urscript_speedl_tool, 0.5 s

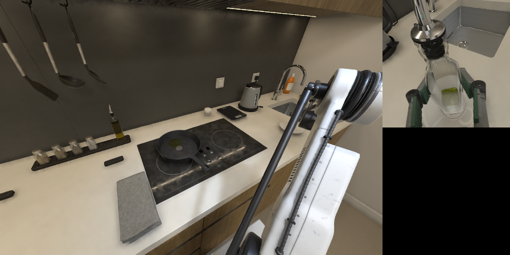R 734 473 840, 32 50 80, 93 0 -37, 43. Base. Head -27 34. Camera 1491, 0 56 83, 100 0 0

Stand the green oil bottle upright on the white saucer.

speedl(in_tool([-0.001, 0.000, 0.002, 0.00, 0.00, 0.00]), a=5)
rq_move(96)
set_base([0.000, 0.000, 0.000])
set_head([0.00, 0.00])
